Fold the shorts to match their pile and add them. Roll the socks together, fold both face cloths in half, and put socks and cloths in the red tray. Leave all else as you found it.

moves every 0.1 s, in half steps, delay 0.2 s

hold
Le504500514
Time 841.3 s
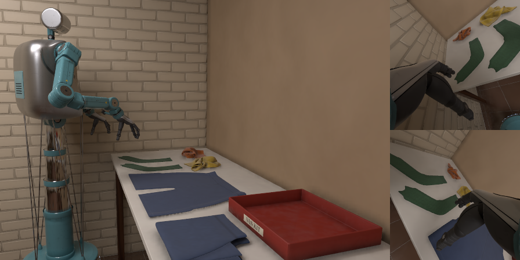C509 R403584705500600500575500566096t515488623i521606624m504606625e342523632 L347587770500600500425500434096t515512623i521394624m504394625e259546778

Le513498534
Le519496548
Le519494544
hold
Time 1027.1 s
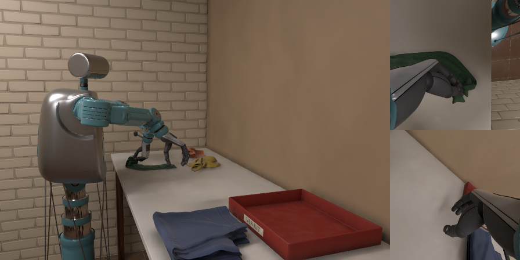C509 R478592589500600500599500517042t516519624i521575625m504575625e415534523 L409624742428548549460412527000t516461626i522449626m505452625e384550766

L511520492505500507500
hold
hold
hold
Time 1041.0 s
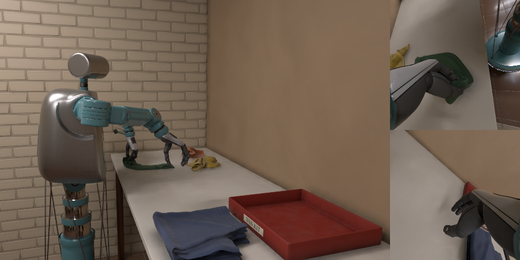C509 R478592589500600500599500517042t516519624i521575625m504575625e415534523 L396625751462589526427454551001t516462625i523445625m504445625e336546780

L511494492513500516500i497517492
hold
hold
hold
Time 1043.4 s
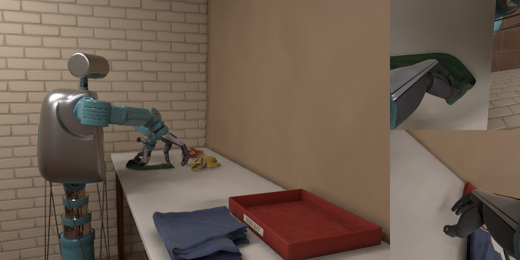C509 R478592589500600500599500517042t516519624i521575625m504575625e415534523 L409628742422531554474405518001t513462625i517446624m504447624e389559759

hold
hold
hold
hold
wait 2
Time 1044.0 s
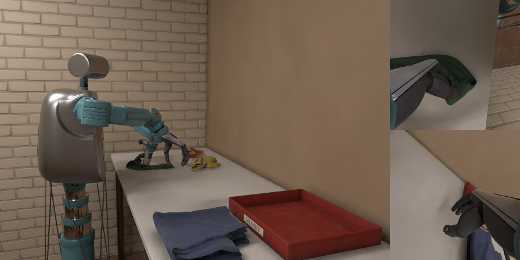C509 R478592589500600500599500517042t516519624i521575625m504575625e415534523 L409628742422531554474405518001t513462625i517446624m504447624e389559759

L502498500t505468485i503517493m501508496
L502496500498500498500t504479491i503510496m501502498
L504496497t502497497i503497500m500494500
L504496497498500498500t500507499i501490501m500490501
L504496497t500509499i501489501m500490501
L502496498499498496500t500510500i501491501m500492501
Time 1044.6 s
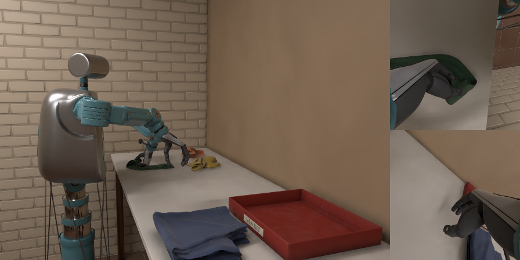C509 R478592589500600500599500517042t516519624i521575625m504575625e415534523 L410628742422533554473406519006t515463624i521442625m504442624e389559759

Lt500505500i500497500m500494500
L500500500500500500500t500501501i500501500m500495501
hold
hold
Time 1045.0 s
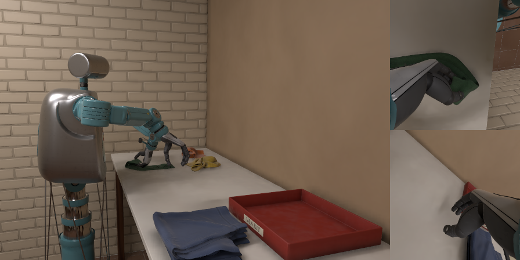C509 R478592589500600500599500517042t516519624i521575625m504575625e415534523 L410627741423535553471406519022t515472624i521434625m504435625e389558760

Lt500499500m499498500
hold
hold
Lm500499501
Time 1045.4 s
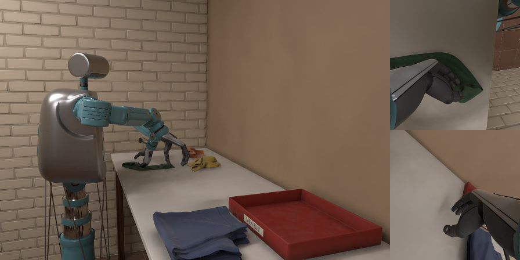C509 R478592589500600500599500517042t516519624i521575625m504575625e415534523 L410627741423534553472406519021t515471625i521436625m504434625e389558759

hold
L504500499498500500500t500503500i500497500m500496500
L520494487495500495500t500508500i500491500m500490500
L535486477490500487500t500509500i500490500m500487499
L529480479487500480500m500488499
L513476492484500476500
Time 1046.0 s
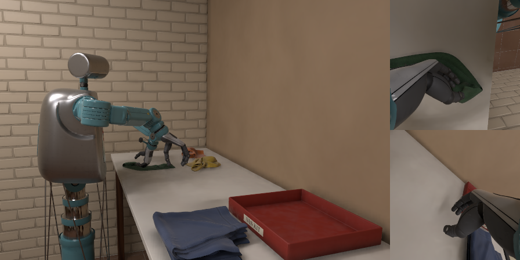C509 R478592589500600500599500517042t516519624i521575625m504575625e415534523 L413626740424538552469408522031t515476625i521431625m504429626e390558759

L500474502482500474500m500501500
L497470505480500473500m500505501
L494468503479500471500
L492468503479500471500e437474542
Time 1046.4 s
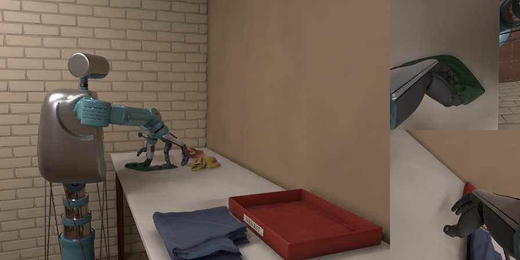C509 R478592589500600500599500517042t516519624i521575625m504575625e415534523 L416622738432557547453418533042t515480625i521426625m504421625e381554766

L493472505480500473500
L493476507480500473500
L491482507480500473500
L489486506480500473500
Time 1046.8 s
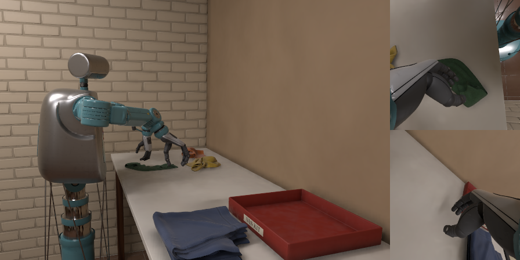C509 R478592589500600500599500517042t516519624i521575625m504575625e415534523 L415616738447577537437436544040t515480625i521425625m504425626e368549775

L487492508480500473500
L487496510479498471500
L484500513479498471500
L480500513480500473500
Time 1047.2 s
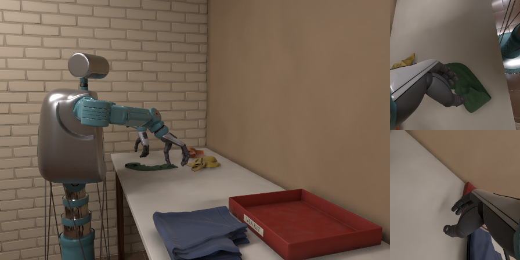C509 R478592589500600500599500517042t516519624i521575625m504575625e415534523 L413614739467592522425460553040t515480625i521425625m504425626e351548779

L478498513480500473500
L476498516479500471500
L472500518479500471500
L471502521480500473500
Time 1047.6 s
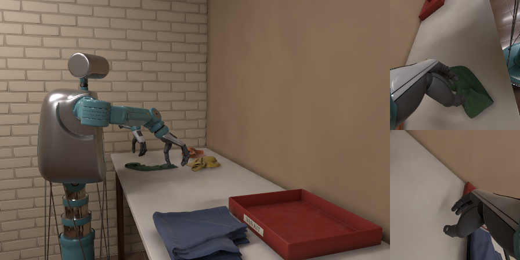C509 R478592589500600500599500517042t516519624i521575625m504575625e415534523 L410614741485598510419482556040t515480625i521425625m504425626e333545779

L471500521480500473500
L473500520482500472500
L484500515489500481500
hold
